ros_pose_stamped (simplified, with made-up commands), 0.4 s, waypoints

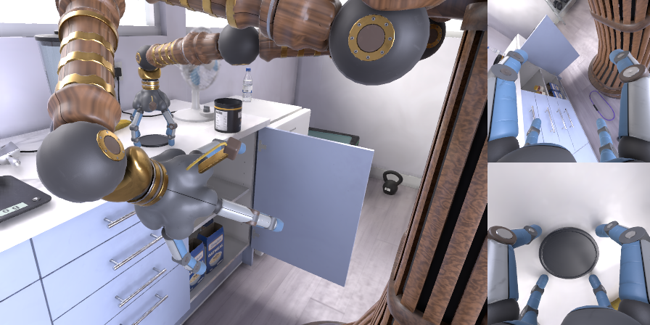R 866 -63 928, 0 0 -100, 100 7 0, 142, tips 0 -81 179, 80 -1 179, 0 81 179, -81 -1 179. L 277 341 1036, -1 -82 -57, -100 -1 4, 195, tips 0 110 179, 110 0 179, 0 -110 179, -110 0 179. Camera -13 748 1335, 47 -79 -39, -85 -53 5
right_pose: {position: {x: 0.8656, y: -0.0630, z: 0.9281}, orientation: {x: 0.683, y: 0.730, z: 0.000, w: 0.000}}
right_gripper: {position: 0.1419}
right_thumb: {thumb_x: 0.0000, thumb_y: -0.0808, thumb_z: 0.1792}
right_index: {index_x: 0.0804, index_y: -0.0005, index_z: 0.1790}
right_middle: {middle_x: -0.0001, middle_y: 0.0807, middle_z: 0.1790}
right_ring: {ring_x: -0.0809, ring_y: -0.0005, ring_z: 0.1790}
left_pose: {position: {x: 0.2769, y: 0.3408, z: 1.0361}, orientation: {x: 0.635, y: -0.618, z: 0.317, w: 0.337}}
left_gripper: {position: 0.1954}
left_thumb: {thumb_x: 0.0000, thumb_y: 0.1098, thumb_z: 0.1788}
left_index: {index_x: 0.1098, index_y: 0.0000, index_z: 0.1788}
left_middle: {middle_x: 0.0000, middle_y: -0.1098, middle_z: 0.1788}
left_ring: {ring_x: -0.1098, ring_y: 0.0000, ring_z: 0.1788}

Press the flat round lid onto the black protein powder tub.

right_pose: {position: {x: 0.8653, y: -0.0633, z: 0.9270}, orientation: {x: 0.683, y: 0.730, z: 0.000, w: 0.000}}
right_gripper: {position: 0.1168}
right_thumb: {thumb_x: 0.0000, thumb_y: -0.0675, thumb_z: 0.1792}
right_index: {index_x: 0.0685, index_y: -0.0004, index_z: 0.1790}
right_middle: {middle_x: -0.0001, middle_y: 0.0677, middle_z: 0.1789}
right_ring: {ring_x: -0.0687, ring_y: -0.0004, ring_z: 0.1789}
left_pose: {position: {x: 0.2772, y: 0.3409, z: 1.0360}, orientation: {x: 0.635, y: -0.618, z: 0.317, w: 0.337}}
left_middle: {middle_x: 0.0000, middle_y: -0.1099, middle_z: 0.1788}
